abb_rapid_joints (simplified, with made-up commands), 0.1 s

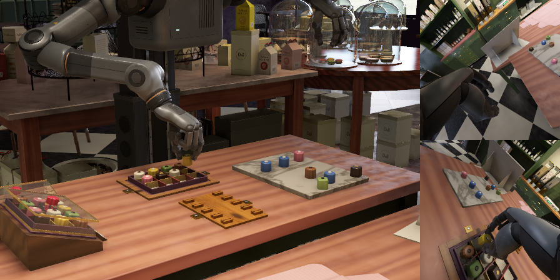R joints -23 62 -4 126 48 -46 9, 442 -347 62, 1 1 -100, 94 35 2, 9, tips 17 28 123, 25 63 125, 6 45 65, -13 42 58. L joints 66 111 -59 132 -98 56 -131, 450 244 291, 0 0 -100, -100 0 0, 32, tips 17 -23 124, 26 -71 125, 6 -71 124, -15 -72 121. Torso joints 752. Camera 1509 -1360 506, -67 69 -27, 72 70 -1
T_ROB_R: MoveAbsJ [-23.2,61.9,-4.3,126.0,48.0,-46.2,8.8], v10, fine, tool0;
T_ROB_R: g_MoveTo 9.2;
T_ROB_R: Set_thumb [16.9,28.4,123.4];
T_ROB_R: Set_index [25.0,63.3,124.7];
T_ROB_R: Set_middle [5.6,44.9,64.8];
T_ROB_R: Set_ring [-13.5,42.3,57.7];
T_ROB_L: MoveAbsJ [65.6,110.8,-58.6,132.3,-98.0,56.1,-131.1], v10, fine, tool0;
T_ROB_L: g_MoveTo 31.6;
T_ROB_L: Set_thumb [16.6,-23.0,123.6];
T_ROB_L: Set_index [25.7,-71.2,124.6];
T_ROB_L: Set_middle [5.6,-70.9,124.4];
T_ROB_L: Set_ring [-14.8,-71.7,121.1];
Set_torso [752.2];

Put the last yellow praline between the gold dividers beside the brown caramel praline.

T_ROB_R: MoveAbsJ [-22.6,60.8,-6.0,124.7,46.5,-45.4,8.6], v80, fine, tool0;
T_ROB_R: g_MoveTo 0.0;
T_ROB_R: Set_thumb [17.5,33.3,122.4];
T_ROB_R: Set_index [24.1,57.7,122.7];
T_ROB_R: Set_middle [5.6,44.9,64.7];
T_ROB_R: Set_ring [-13.4,42.3,57.6];
T_ROB_L: Set_thumb [16.7,-22.7,123.6];
T_ROB_L: Set_index [25.7,-71.4,124.6];
T_ROB_L: Set_middle [5.6,-70.8,124.4];
T_ROB_L: Set_ring [-15.1,-71.2,121.1];
